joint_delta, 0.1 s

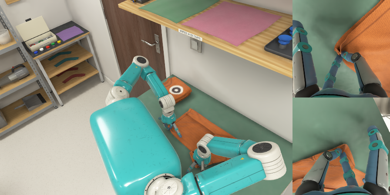R joints 100 35 -109 124 80 -44 8, 295 -53 825, -5 20 -98, -20 96 20, 0, tips 0 -7 126, 75 0 122, 0 4 127, -75 0 122. L joints 66 65 -84 139 -111 77 102, 282 227 815, -1 -1 -100, 98 21 -1, 0, tips 0 8 125, 92 0 112, 0 -5 126, -93 0 111. Torso joints 411. Base. Camera -73 -570 1895, 22 70 -68, 90 -42 -14

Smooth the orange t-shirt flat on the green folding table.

R500500500500501500499500t500526482i500500500m500463473r500500500 L497499498497498498499500t500477485i499500501m500528475r502500502
